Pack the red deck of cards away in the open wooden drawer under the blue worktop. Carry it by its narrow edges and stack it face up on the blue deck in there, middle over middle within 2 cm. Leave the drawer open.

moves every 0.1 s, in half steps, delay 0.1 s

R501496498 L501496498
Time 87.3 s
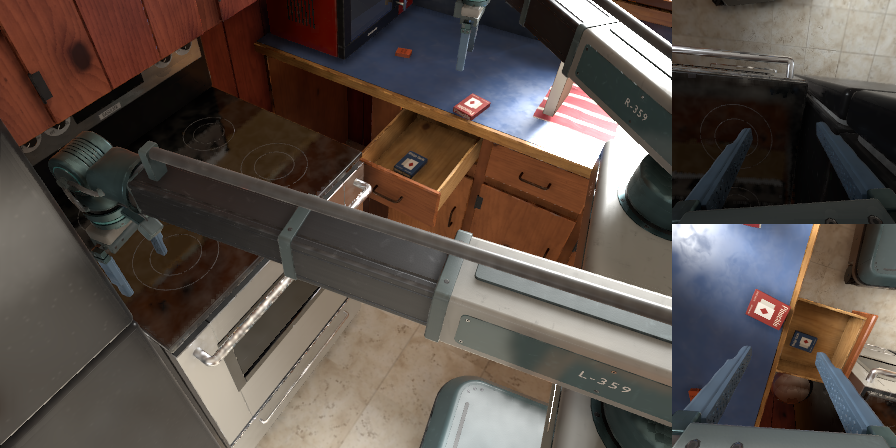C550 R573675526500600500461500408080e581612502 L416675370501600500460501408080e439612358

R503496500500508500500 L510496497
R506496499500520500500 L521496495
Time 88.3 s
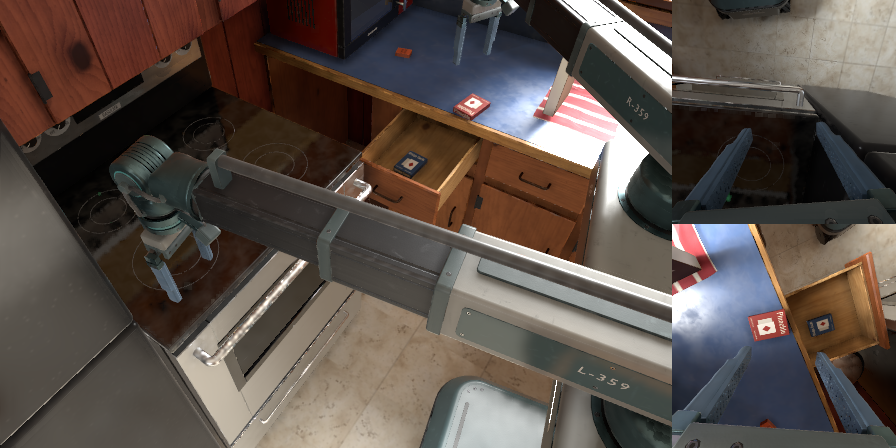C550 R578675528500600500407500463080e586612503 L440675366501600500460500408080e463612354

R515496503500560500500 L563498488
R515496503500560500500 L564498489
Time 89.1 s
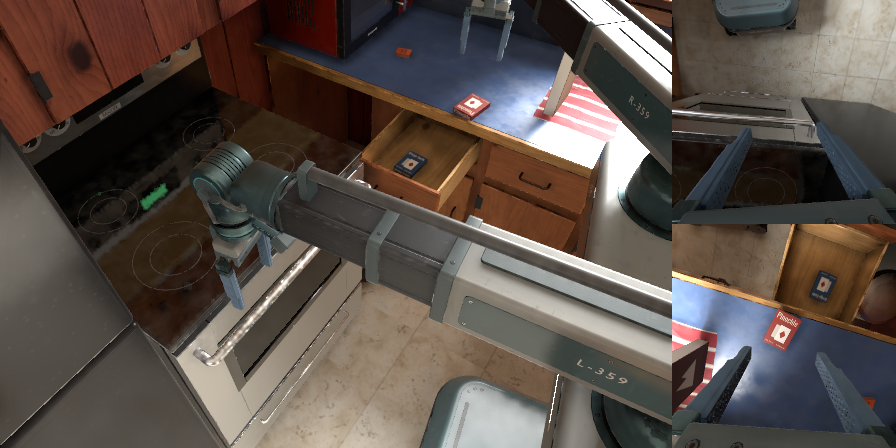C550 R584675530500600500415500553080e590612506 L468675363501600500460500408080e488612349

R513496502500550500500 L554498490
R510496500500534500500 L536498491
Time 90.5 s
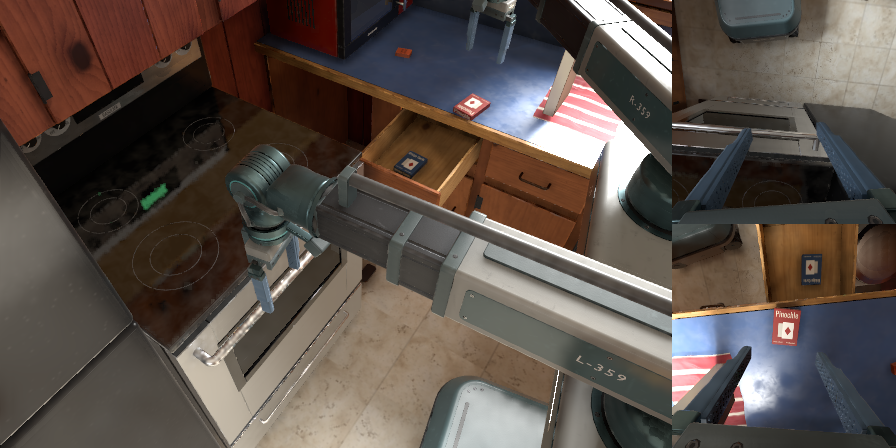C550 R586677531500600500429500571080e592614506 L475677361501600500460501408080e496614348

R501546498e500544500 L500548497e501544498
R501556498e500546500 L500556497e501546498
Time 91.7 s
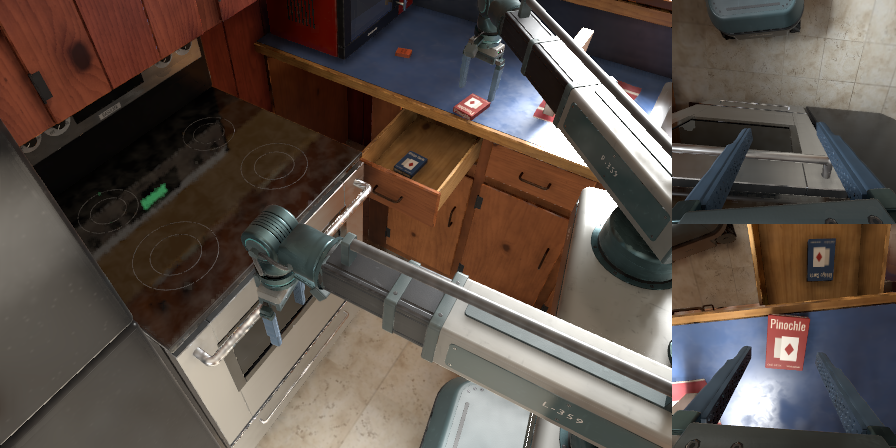C550 R586705531500600500429500571080e592642506 L475705361501600500460500408080e496642348

L501496498
hold
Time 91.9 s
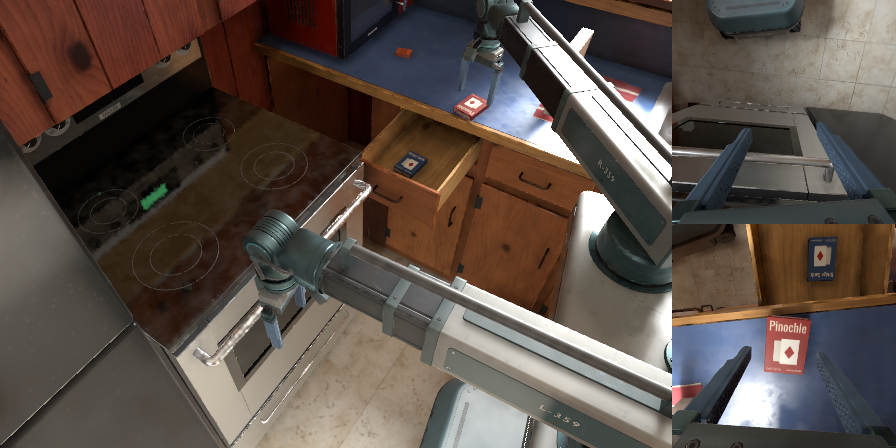C550 R586705531500600500429500571080e592642506 L475705361501600500460500408080e496642348

R501496498
hold
R501500498 L501502498
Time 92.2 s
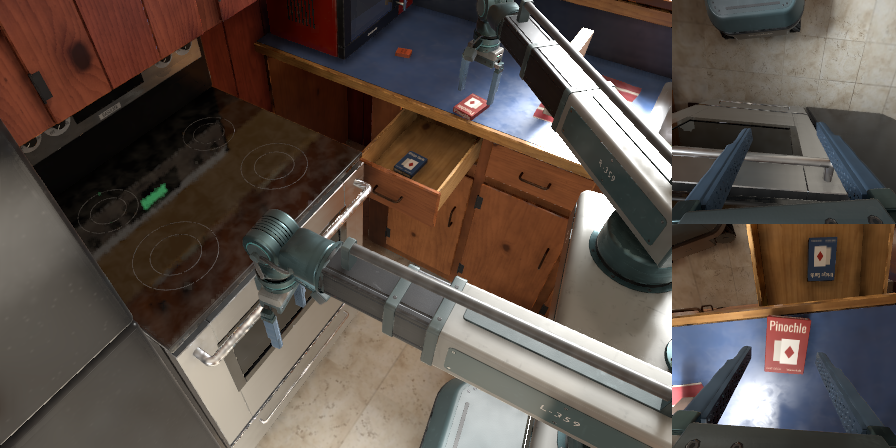C550 R586705531500600500429500571080e592642506 L475705361501600500460500408080e496642348

R501512498e501516498 L501514498e501516498
R501530498e501532498 L501530498e501532498
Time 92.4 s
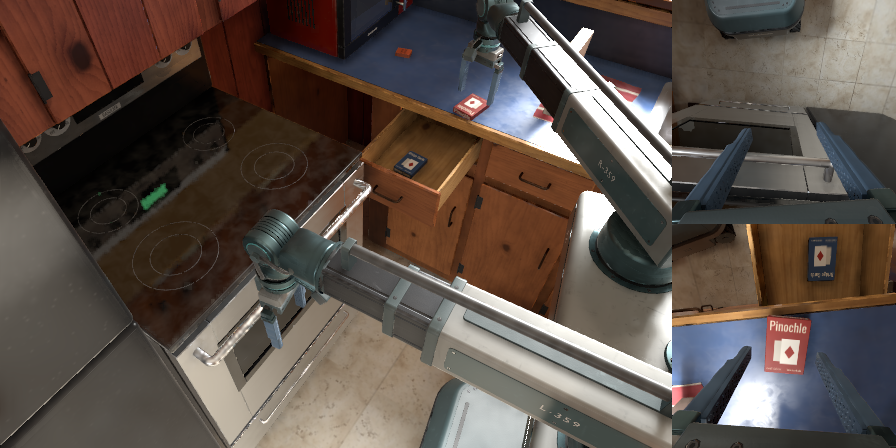C550 R586707531500600500429500571080e592644506 L475707361501600500460500408080e496644348

R501540498e501542498 L501542498e500542500
R501540498e501544498 L500542497e500544500
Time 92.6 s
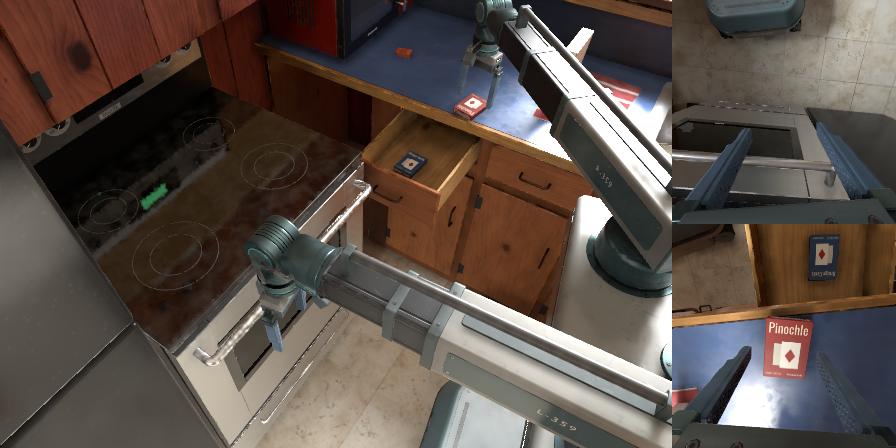C550 R586711531500600500429500571080e592648506 L475711361501600500460500408080e496648348

R501530498e500532500 L500530497e500532500
L501514498
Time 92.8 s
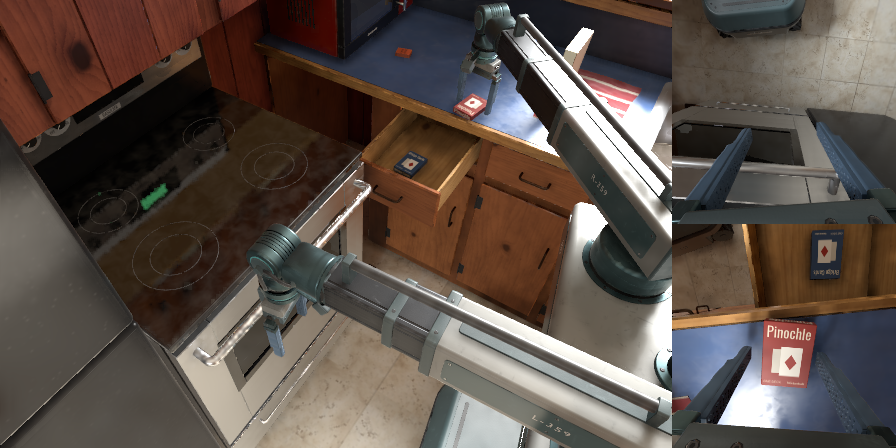C550 R586715531500600500429500571080e592652506 L475715361501600500460500408080e496652348

L501500498
hold
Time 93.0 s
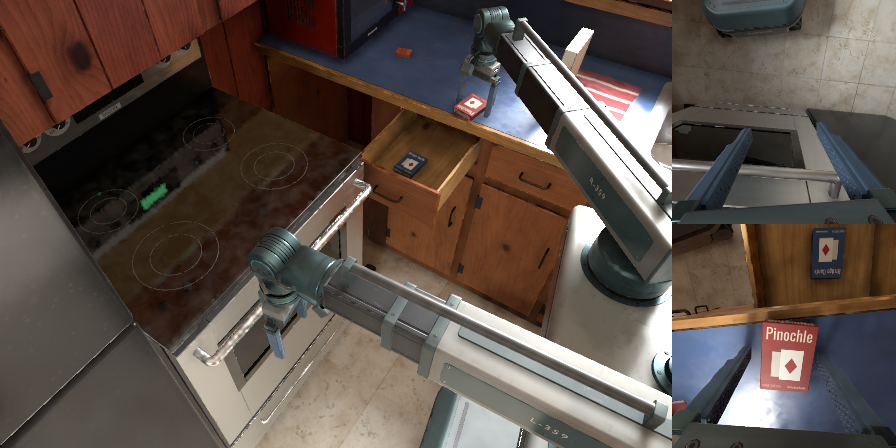C550 R586715531500600500429500571080e592652506 L475715361501600500460500408080e496652348

hold
hold
R500498497500500500477
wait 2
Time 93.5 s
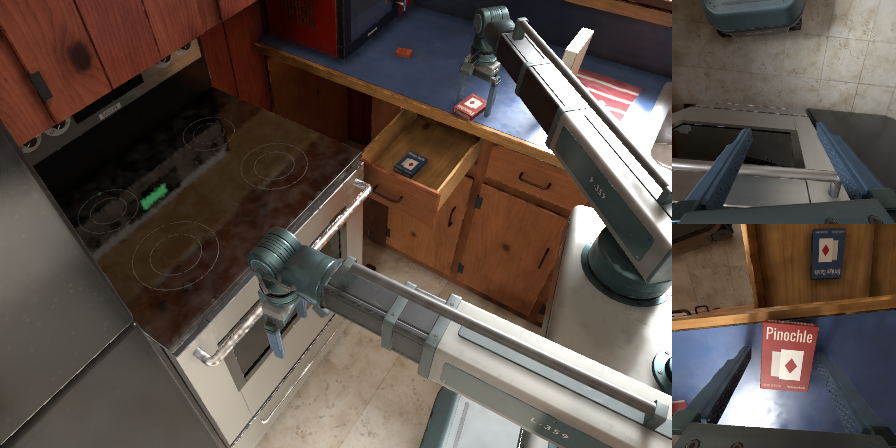C550 R586715531500600500429500571080e592652506 L475715361501600500460500408080e496652348

hold
hold
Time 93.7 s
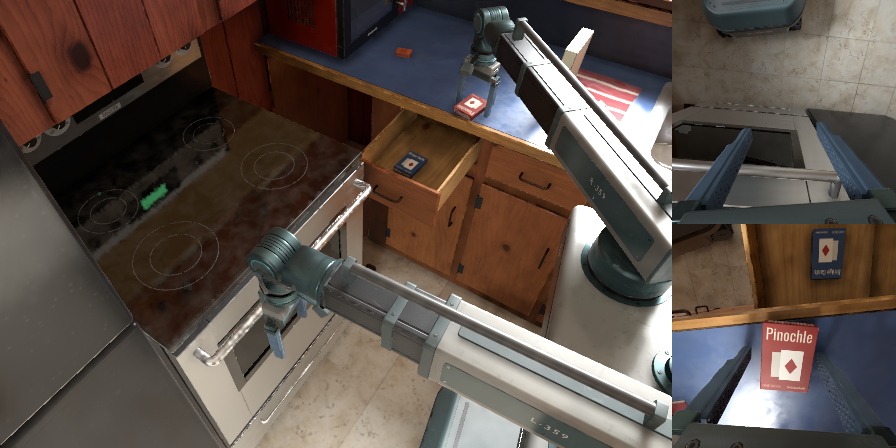C550 R586715531500600500429500571073e592652506 L475715361501600500460500408080e496652348

hold
hold
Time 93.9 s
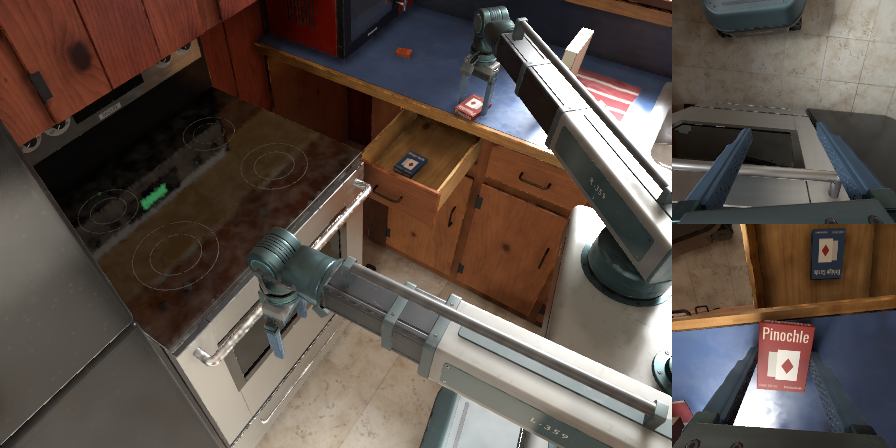C550 R586715531500600500429500571061e592652506 L475715361501600500460500408080e496652348

hold
R501496498500500500495
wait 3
L501496498
R501486498e501490498 L501488498e500490500
R501470498e501474498 L501470498e500474500
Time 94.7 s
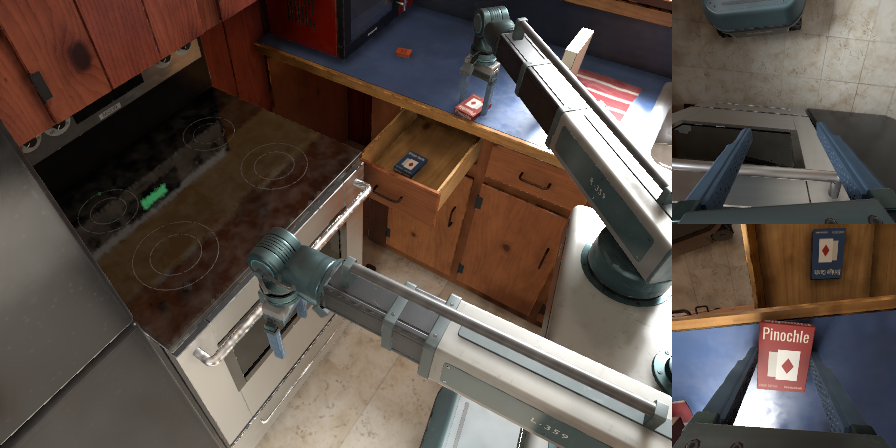C550 R586715531500600500429500571061e592652506 L475715361501600500460500408080e496652348

R501456498e501460498 L501458498e500460500
R501454498e501458498 L501456498e500458500
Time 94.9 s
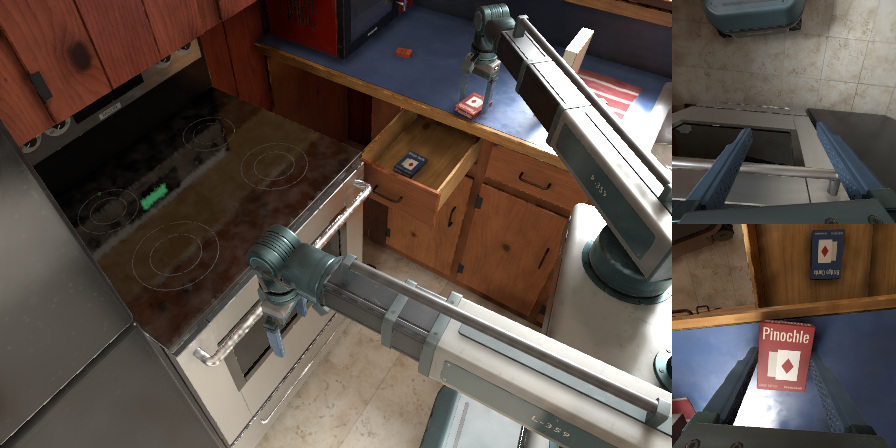C550 R586711531500600500429500571061e592648506 L475710361501600500460500408080e496648348

R501464498e501468498 L501466498e500468500
hold
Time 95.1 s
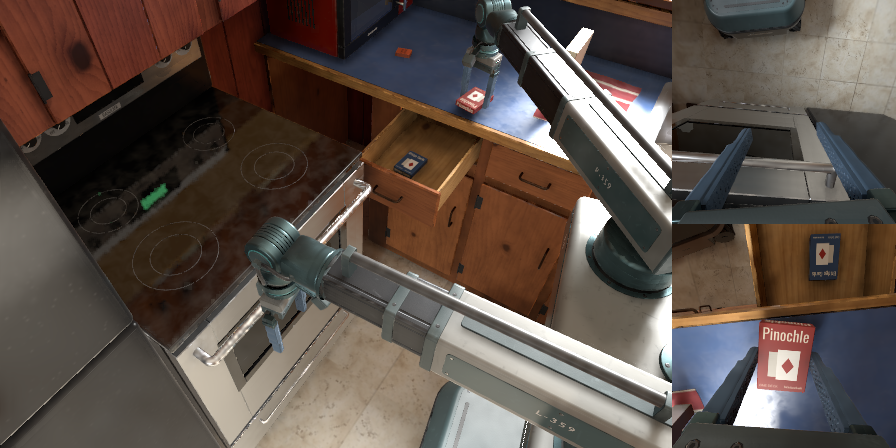C550 R586707531500600500429500571061e592644506 L475707361501600500460500408080e496644348

hold
hold
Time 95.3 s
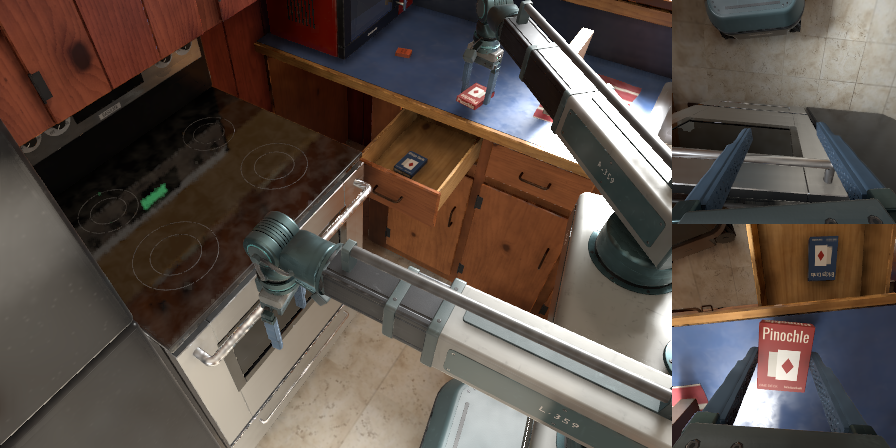C550 R586706531500600500429500571061e592644506 L475706361501600500460500408080e496644348

hold
R498496496
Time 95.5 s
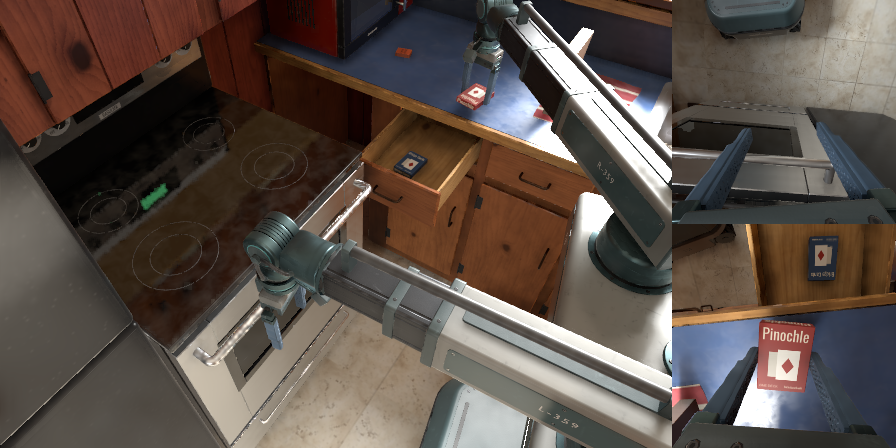C550 R586707531500600500429500571061e592644506 L475706361501600500460500408080e496644348

R481496489500498500500
R457496481500496500500
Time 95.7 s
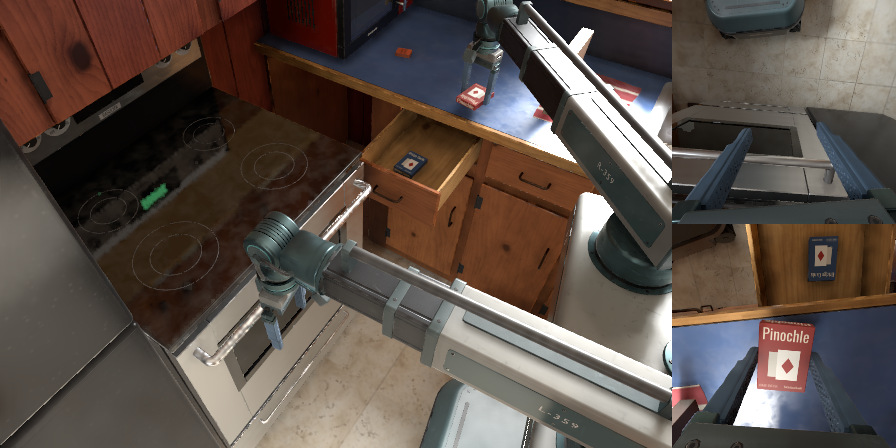C550 R585707530500600500429500570061e591644506 L475706361501600500460500408080e496644348

R431496473502494501500
R413496467502492501500
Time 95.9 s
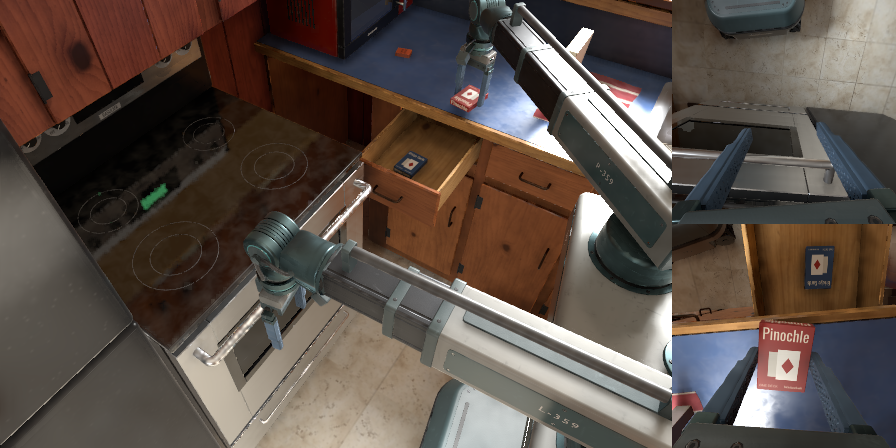C550 R578707528500600500427500569061e585644503 L475706361501600500460500408080e496644348

R402496462500492500500
R400496460500492500500
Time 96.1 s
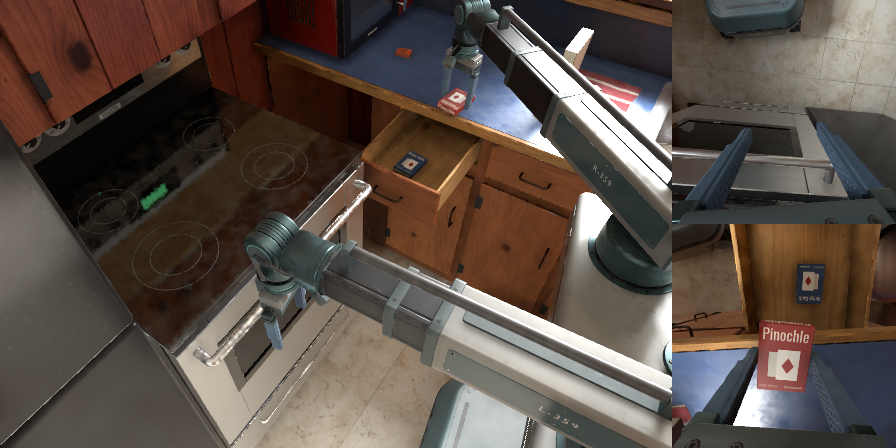C550 R567707524500600500425500567061e576644500 L475706361501600500460500408080e496644348

R402496462500492500500
R407496465499492502500
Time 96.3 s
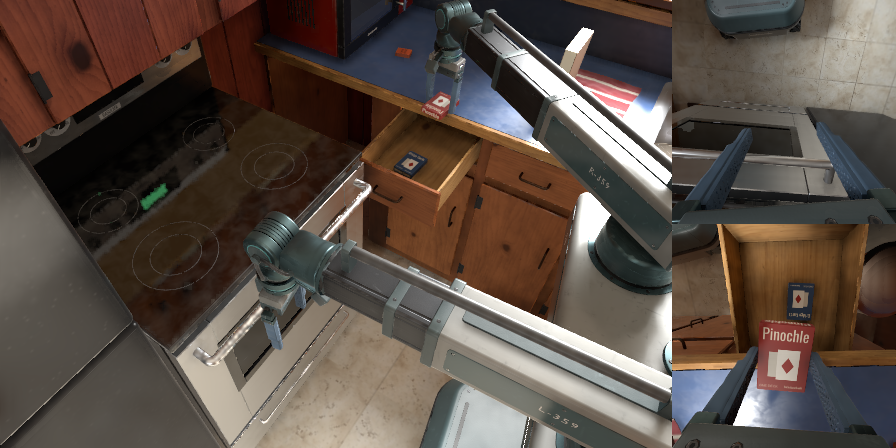C550 R557707520501600500423500564061e567644496 L475706361501600500460500408080e496644348

R428496473499494502500
R454496482
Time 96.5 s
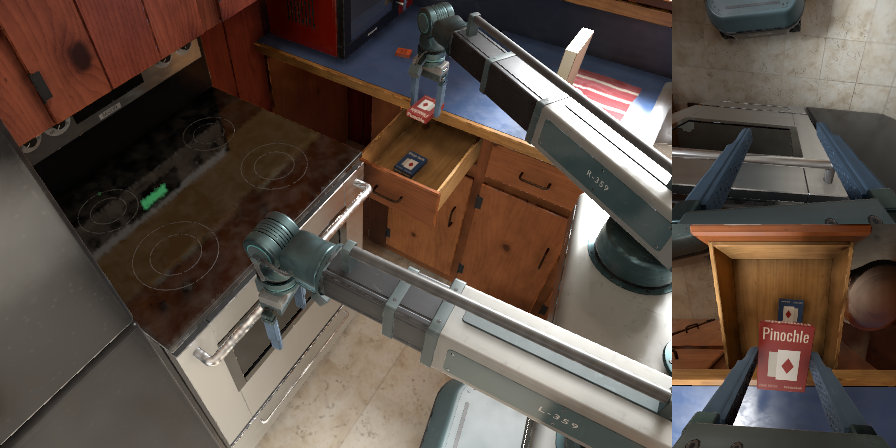C550 R547707516500600500422500562061e560644494 L475706361501600500460500408080e496644348

R478496489
hold
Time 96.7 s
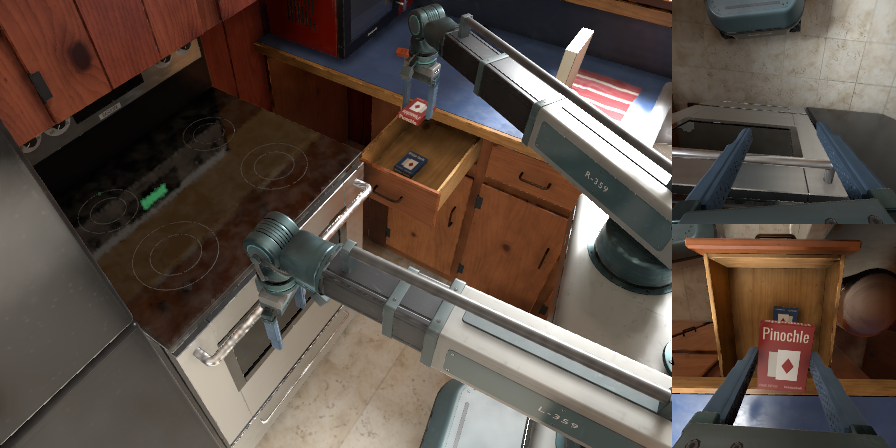C550 R545707516500600500422500562061e557644493 L475706361501600500460500408080e496644348

hold
hold
hold
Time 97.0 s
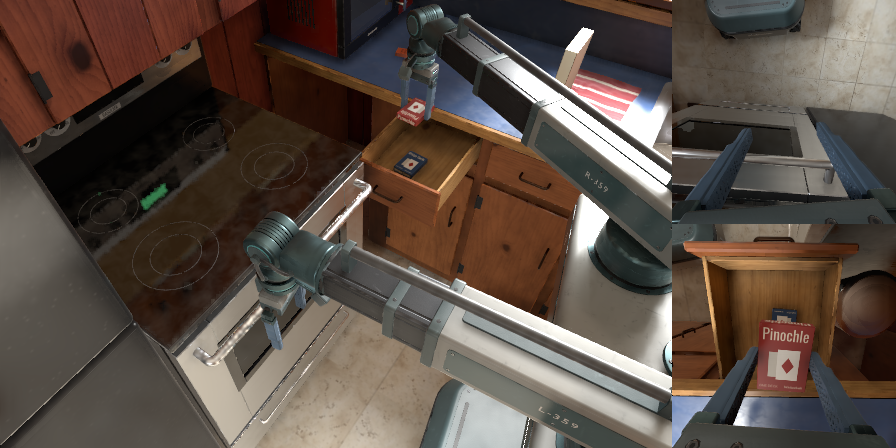C550 R545707516500600500422500562061e557644493 L475706361501600500460500408080e496644348

hold
R501502498e500506497 L501504498e500506500
R501514498e500518497 L501514498e500518500
R501526498e500530497 L501528498e500530500
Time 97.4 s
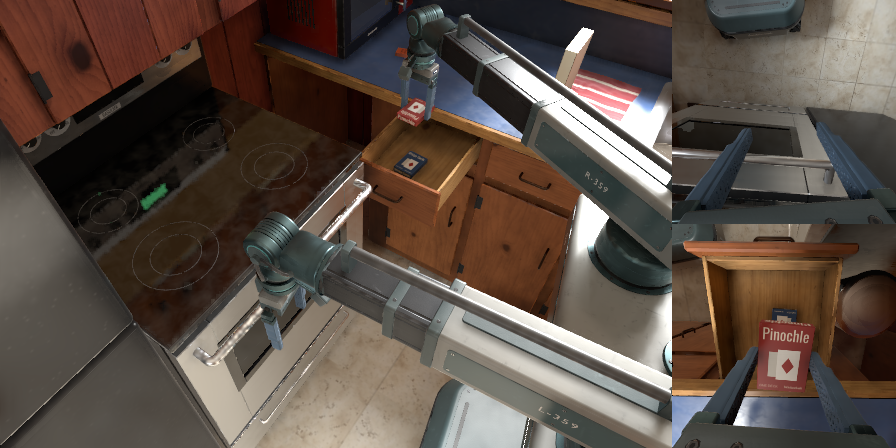C550 R545707516500600500422500562061e557645493 L475707361501600500460500408080e496645348

R501538498e501538498 L501540498e500538500
R501548498e501544498 L501550498e500544500
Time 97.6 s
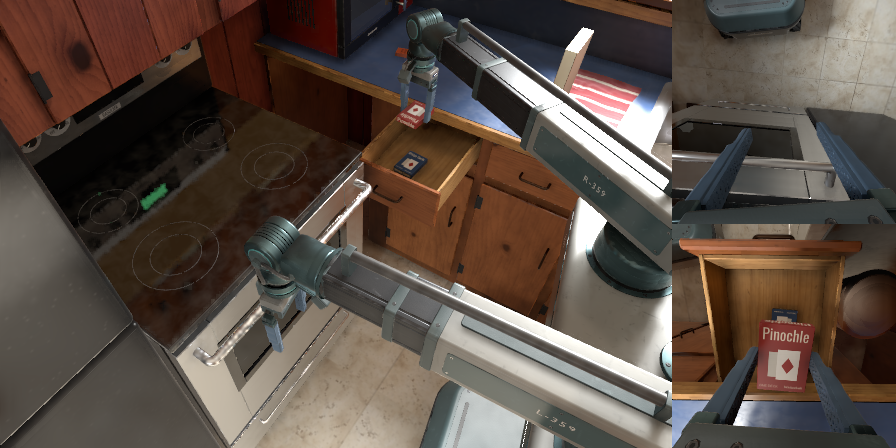C550 R545711516500600500422500562061e557649493 L475711361501600500460500408080e496649348

R501554498e501546498 L501556498e500546500
R501554498e501546498 L501556498e500546500
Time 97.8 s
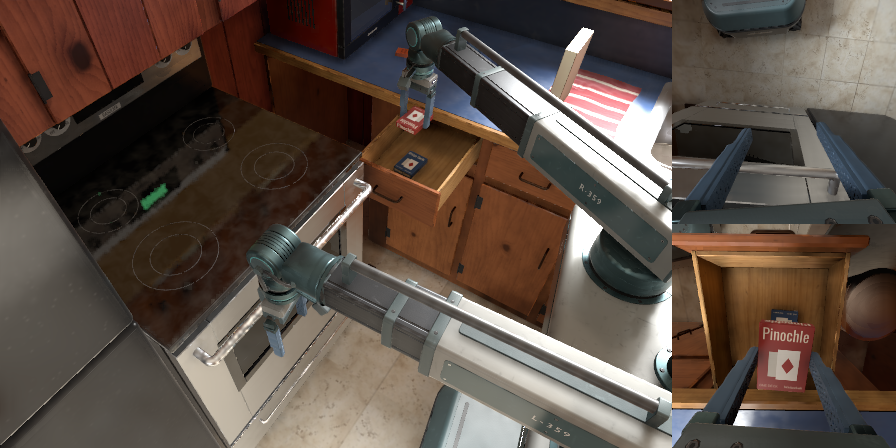C550 R545717516500600500422500562061e557654493 L475717361501600500460500408080e496654348

R501554498e500544497 L501556498e500544500
R501554498e500544497 L501554498e500544500
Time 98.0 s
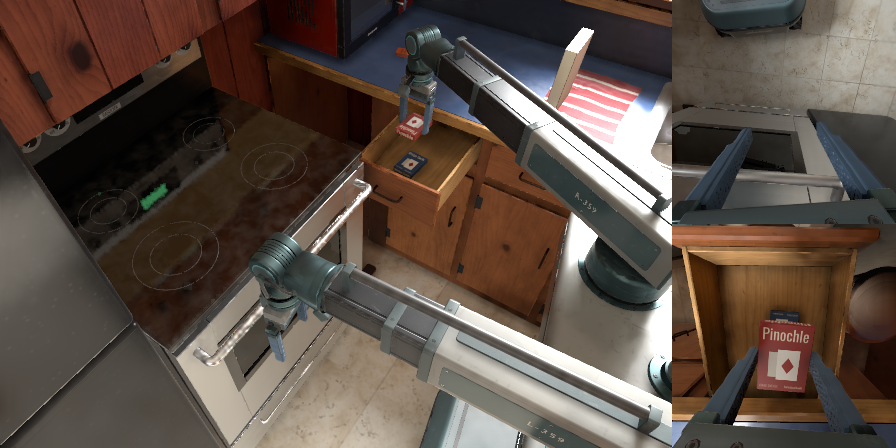C550 R545721516500600500422500562061e557659493 L475721361501600500460500408080e496659348

R501554498e500544497 L501556498e500544500
R501554498e501544498 L501554498e500544500
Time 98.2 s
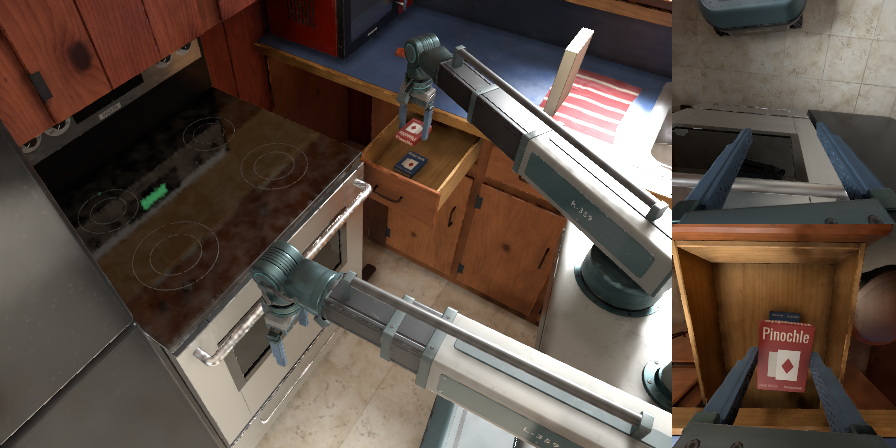C550 R545726516500600500422500562061e557664493 L475726361501600500460500408080e496664348

R501554498e501544498 L501556498e500544500
R501554498e501544498 L501556498e500544500
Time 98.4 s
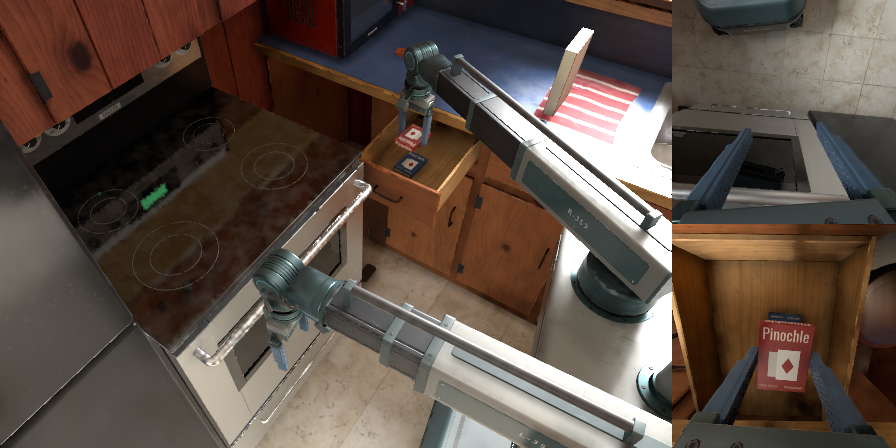C550 R545731516500600500422500562061e557669493 L475731361501600500460500408080e496669348

R501554498e500544497 L501556498e500544500
R501554498e500544497 L501554498e500544500
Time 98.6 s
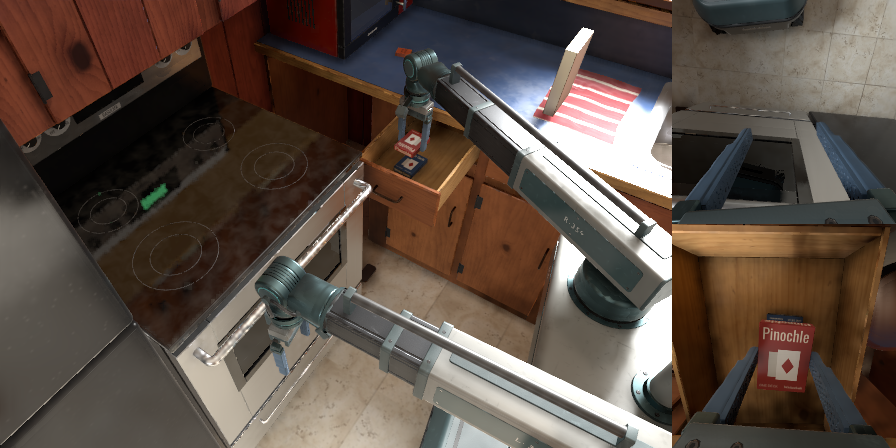C550 R545736516500600500422500562061e557674493 L475736361501600500460500408080e496674348

R501552498e500544497 L501554498e500544500
R501550498e500544497 L500552497e500544500
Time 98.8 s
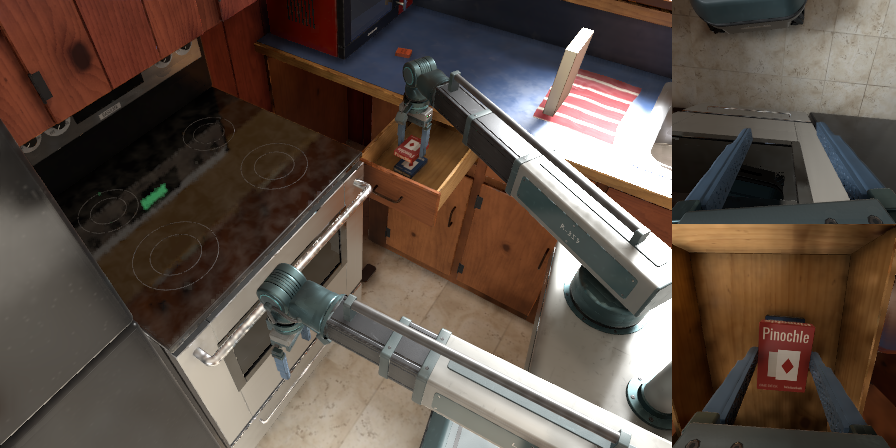C550 R545741516500600500422500562061e557679493 L475741361501600500460500408080e496679348

R501544498e501544498 L500544497e500544500
R501530498e501534498 L501532498e500534500
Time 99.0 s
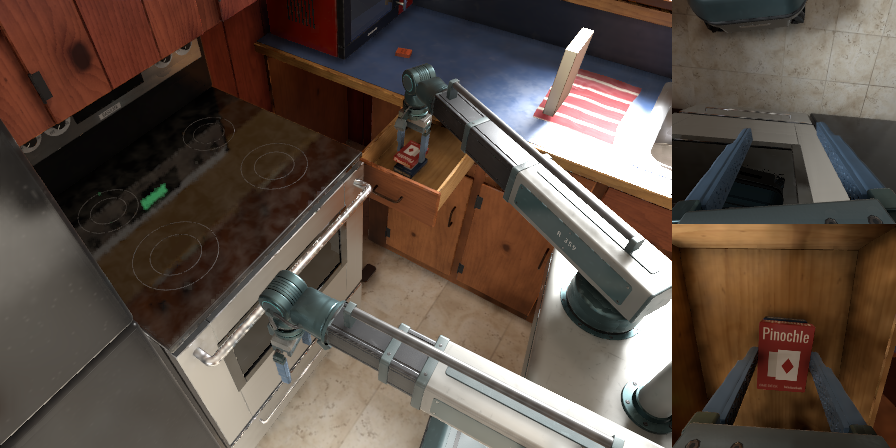C550 R545746516500600500422500562061e557684493 L475746361501600500460500408080e496684348

R501512498e501516498 L501514498e500516500
hold
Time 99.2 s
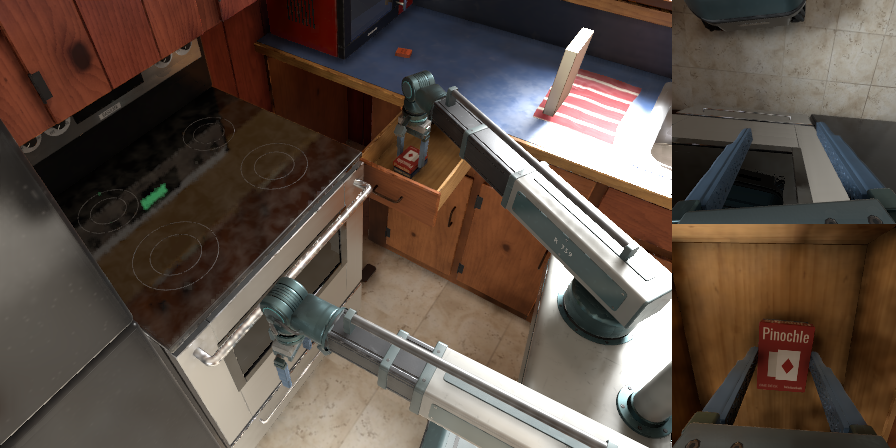C550 R545750516500600500422500562061e557687493 L475749361501600500460500408080e496687348

hold
hold
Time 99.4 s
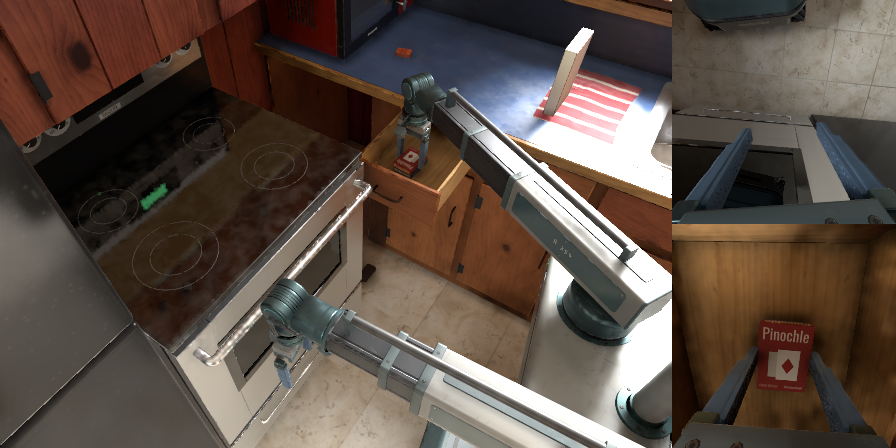C550 R545749515500600500422500562061e557686493 L475749361501600500460500408080e496686348

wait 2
R501498498 L501500498
R501500498 L501502498
R501500498
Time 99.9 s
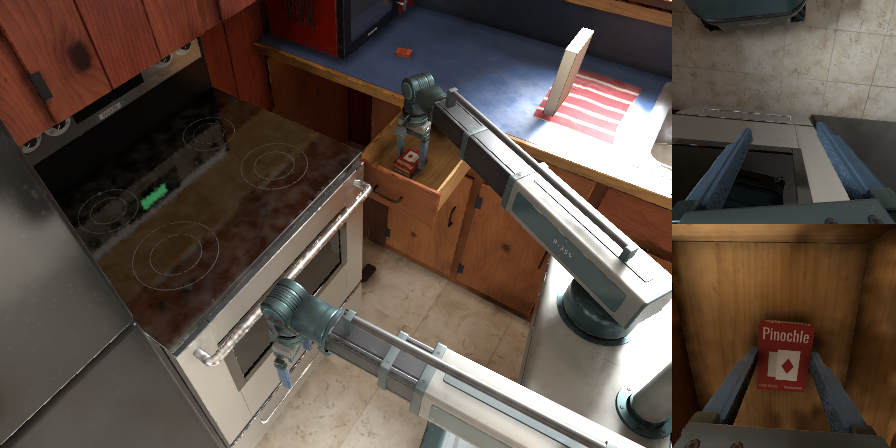C550 R545750515500600500422500562061e557687493 L475749361501600500460500408080e496687348

hold
hold
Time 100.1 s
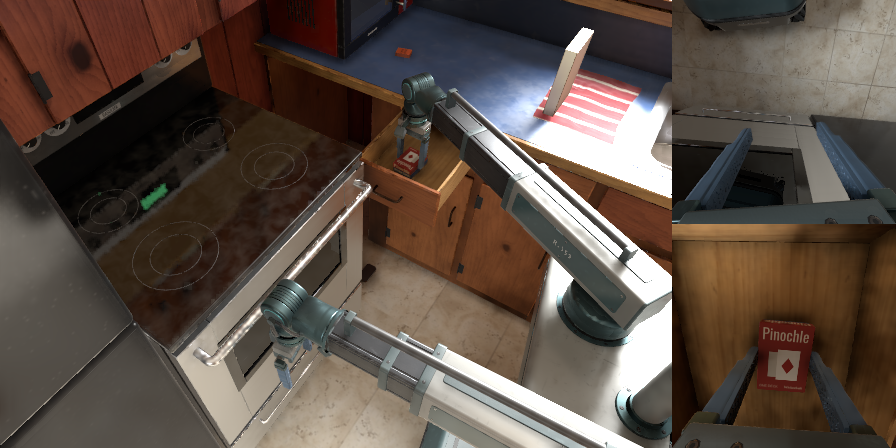C550 R545750515500600500422500562061e557687493 L475750361501600500460501408080e496687348

R501498498500498500518
hold
hold
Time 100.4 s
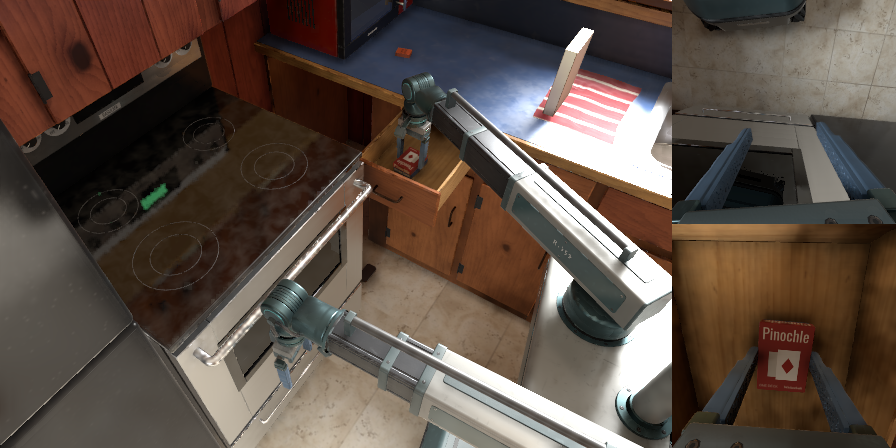C550 R545750515500600500421500562062e557687493 L475750361501600500460501408080e496687348

hold
hold
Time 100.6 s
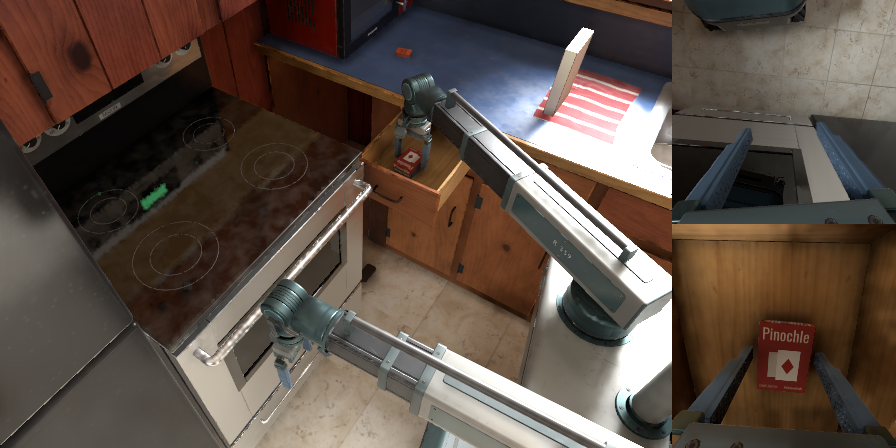C550 R545750515500600500421500562079e557687493 L475750361501600500460500408080e496687348

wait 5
R500488500e498492499 L500490500e500492500
R500474500e498478499 L500476500e500478500
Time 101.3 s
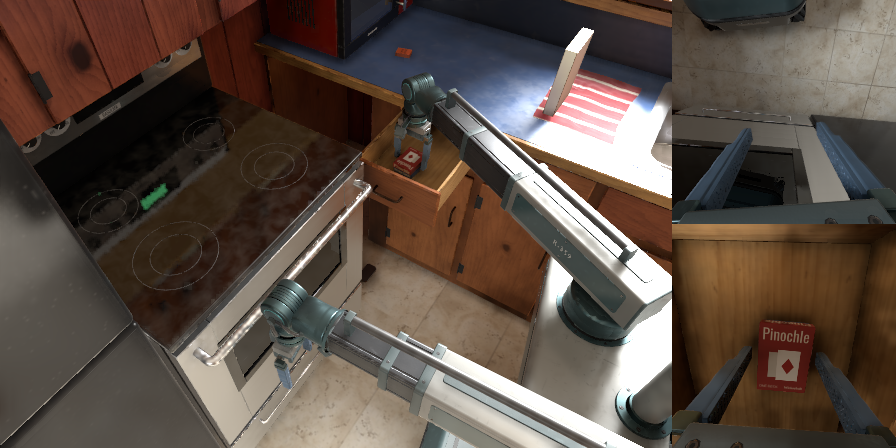C550 R545750515500600500421500562079e557686493 L475750361501600500460500408080e496686348

R501458498e500464497 L501458498e500464500
R501444498e501456498 L501446498e501456498
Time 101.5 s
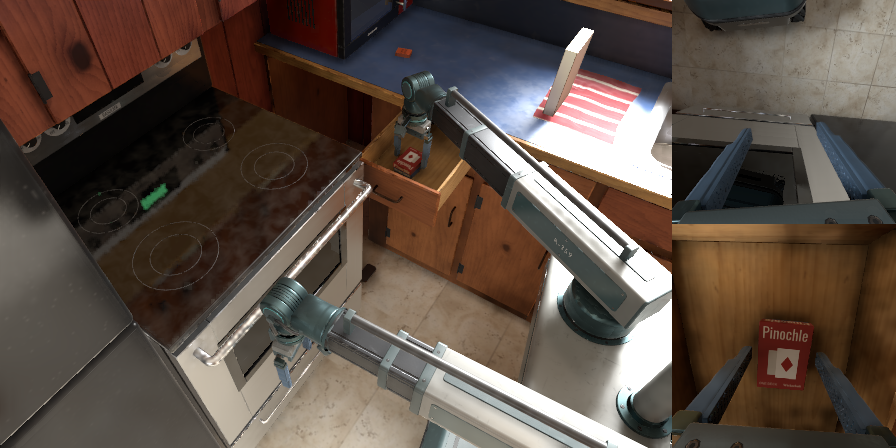C550 R545747516500600500421500562079e557683493 L475747361501600500460500408080e496683348

R501438498e501454498 L501438498e501454498
R501438498e501454498 L501438498e501454498
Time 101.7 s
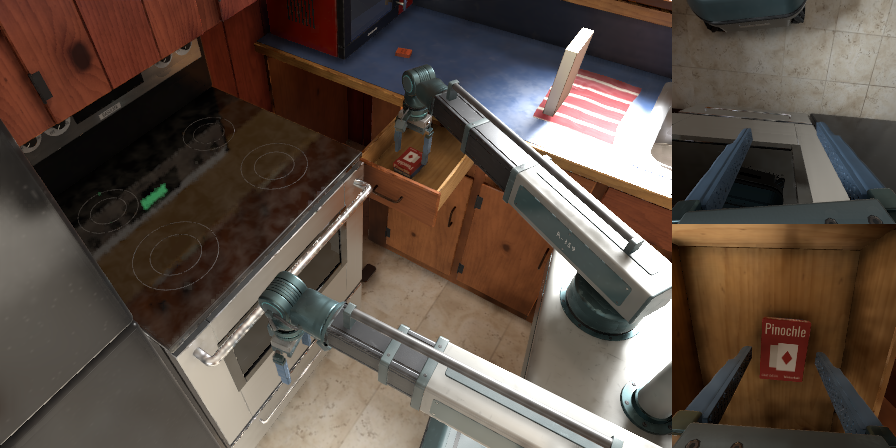C550 R545742516500600500421500562079e557677493 L475742361501600500460500408080e496678348

R501438498e500456497 L501440498e501456498
R501438498e500456497 L501440498e501456498
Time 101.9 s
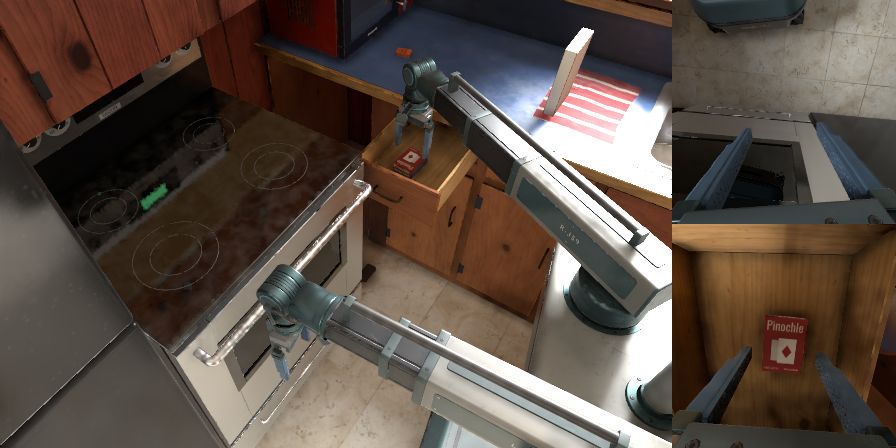C550 R545737515500600500421500562079e557672493 L475737361501600500460500408080e496672348

R501440498e500456497 L501440498e501456498
R501444498e501456498 L501444498e501456498
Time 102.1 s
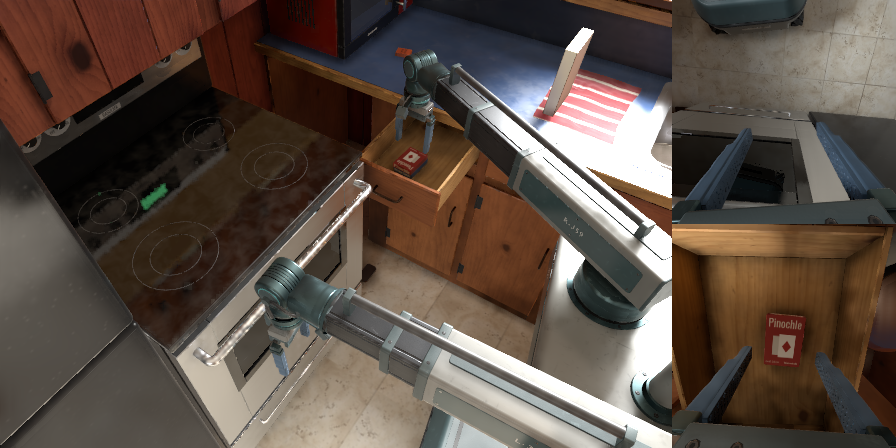C550 R545732516500600500421500562079e557667493 L475732361501600500460501408080e496667348

R501454498e501458498 L501456498e500458500
Re501476498 L501474498e500476500
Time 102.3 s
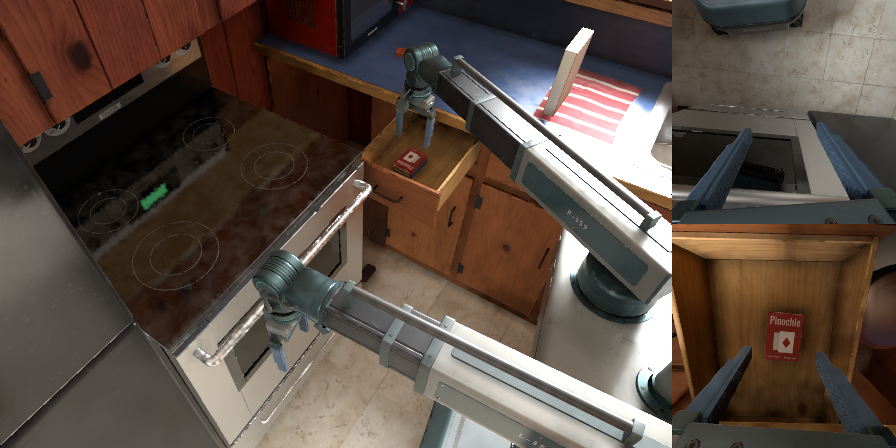C550 R545727515500600500421500562079e557663493 L475727361501600500460501408080e496663348

hold
hold
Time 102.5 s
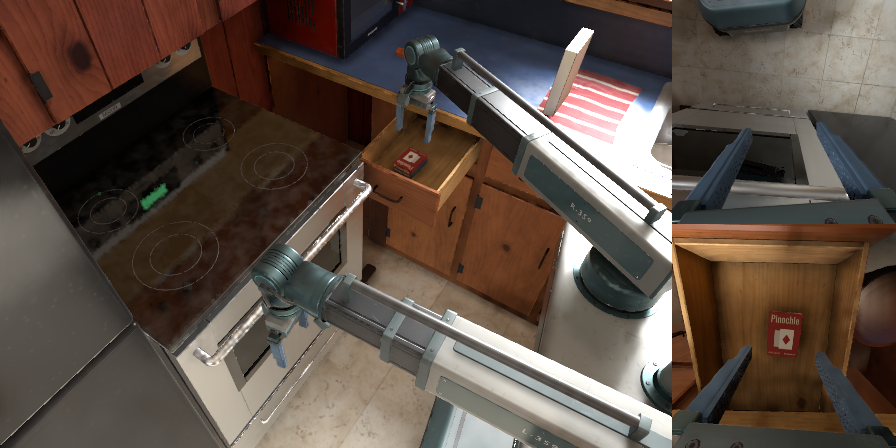C550 R545725515500600500421500562079e557662493 L475725361501600500460500408080e496662348

hold
R501496498
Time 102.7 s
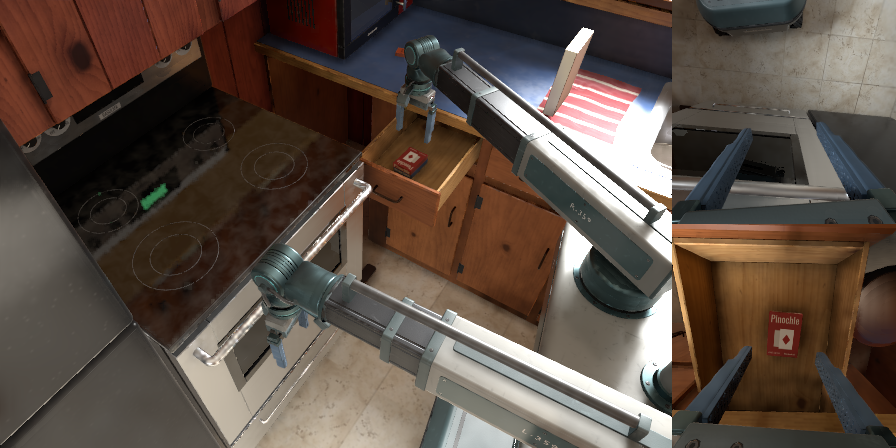C550 R545725515500600500421500562079e557662493 L475725361501600500460500408080e496662348

hold
hold
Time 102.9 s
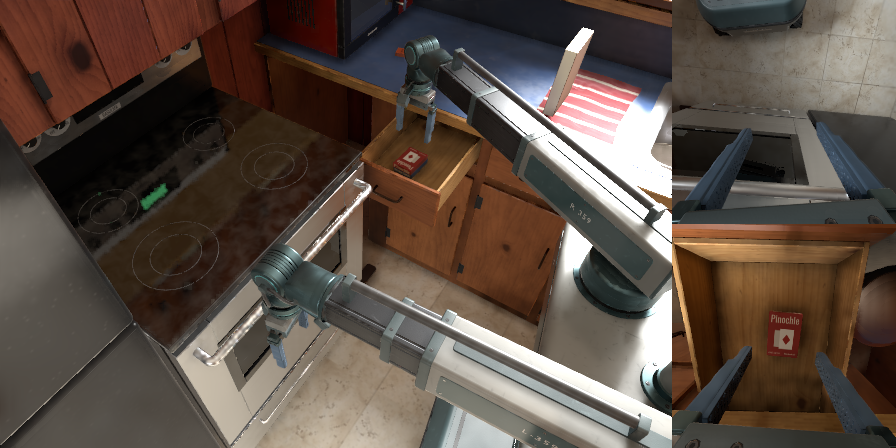C550 R545725515500600500421500562079e557662493 L475725361501600500460500408080e496662348

hold
hold
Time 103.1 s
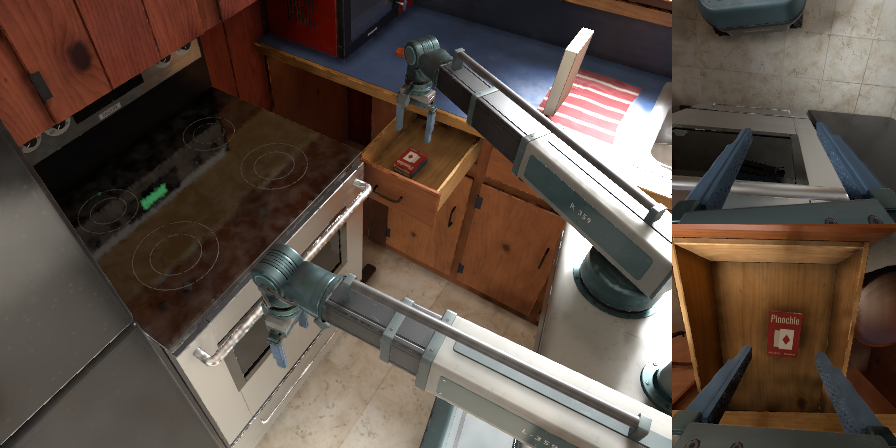C550 R545725515500600500421500562079e557662493 L475725361501600500460500408080e496662348

hold
hold
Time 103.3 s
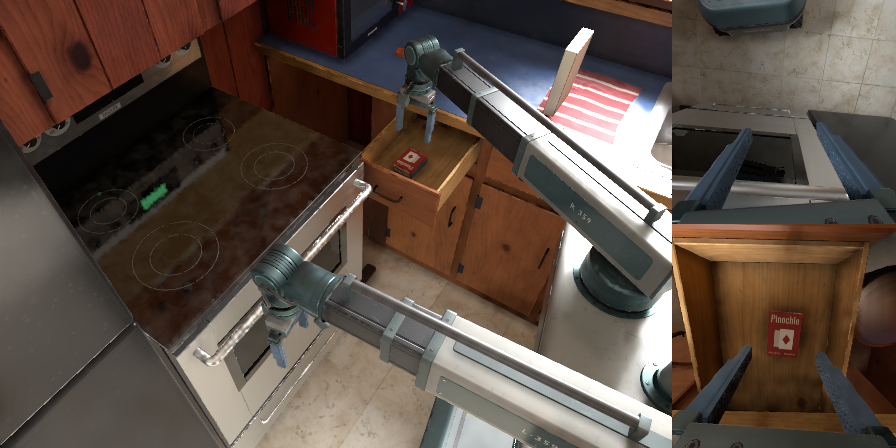C550 R545725515500600500421500562079e557662493 L475725361501600500460500408080e496662348

done
